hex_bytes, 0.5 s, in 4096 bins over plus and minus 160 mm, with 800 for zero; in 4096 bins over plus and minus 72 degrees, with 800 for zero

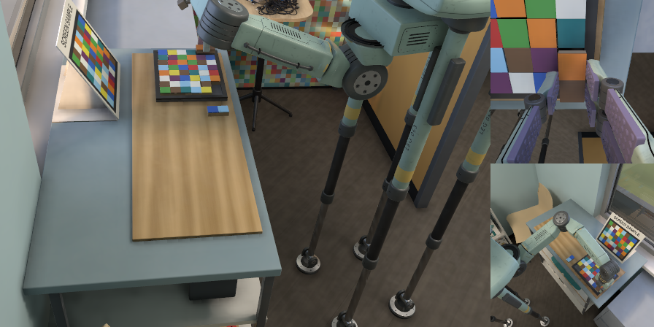R -48 816 1450, 0 100 0, -15 0 99, 27. Base. Camera 879, 6 66 75, 100 -9 0

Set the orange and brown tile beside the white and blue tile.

8117F2884800800800DB6800800800
